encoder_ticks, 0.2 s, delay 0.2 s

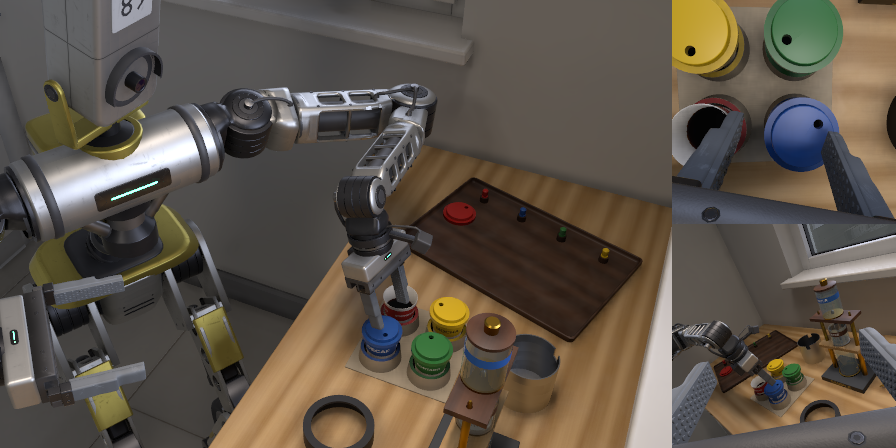R joints 47 30 2 110 -74 80 -13, 434 -141 390, 23 97 -7, 96 -24 -14, 110. L joints 65 74 -65 134 -111 91 74, 370 289 103, 29 9 -95, 30 -95 0, 61. Torso joints 316. Base. Camera 1036 -279 1025, -62 43 -65, 57 82 0
2588,2395,2073,3298,1201,2962,1897,110,2788,2895,1313,3574,790,3081,2896,61,316,0,0,2048

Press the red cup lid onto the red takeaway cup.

2587,2395,2073,3298,1201,2962,1896,110,2744,3131,1323,3604,847,2973,2880,61,316,0,0,2048
